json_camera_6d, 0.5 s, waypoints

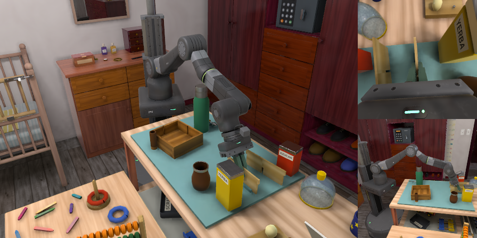R 223 185 965, 29 96 1, -87 27 -42, 5. Camera 1468, -4 -88 -47
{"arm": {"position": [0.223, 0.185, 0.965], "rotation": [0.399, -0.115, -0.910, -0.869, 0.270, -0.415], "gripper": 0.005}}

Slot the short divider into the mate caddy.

{"arm": {"position": [0.202, 0.124, 0.957], "rotation": [0.497, -0.139, -0.857, -0.798, 0.315, -0.514], "gripper": 0.000}}
